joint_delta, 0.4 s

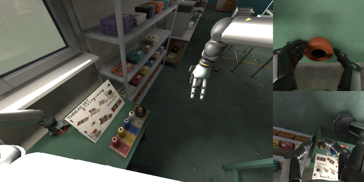R joints 120 32 -123 85 -74 25 -40, 607 -247 1221, 3 0 -100, -100 0 -3, 34, tips 0 -27 145, 23 103 129, 0 25 147, -23 102 130. L joints 59 76 -119 75 -25 -9 70, 339 672 824, 11 24 -97, -91 42 0, 94, tips 0 57 145, 23 -54 146, 0 -55 147, -23 -54 147. Torso joints 923. Base. Camera 133 15 1647, 65 11 -75, 16 -99 0

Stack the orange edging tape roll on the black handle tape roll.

R500500500500500500500501t500500500i500500500m500500500r500501499 L499499500498500501500489t500495500i500509500m500507500r500508500 B500500500
